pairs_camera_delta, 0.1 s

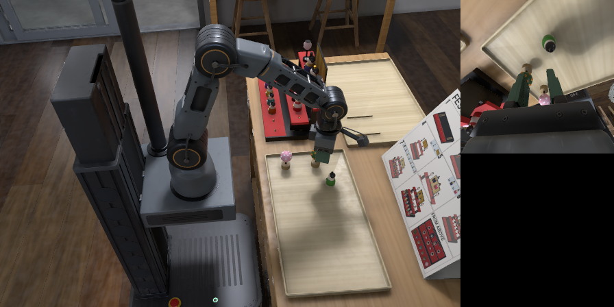R 276 0 1186, 5 69 72, -33 69 -64, 34. Base. Camera 962, -6 -70 -72

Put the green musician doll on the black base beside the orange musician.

position x=+19 y=+23 z=-22 rotation rx=-0.4 ry=+1.8 rz=+1.7 | base forward=+0 left=+0 turn_left=+0.0
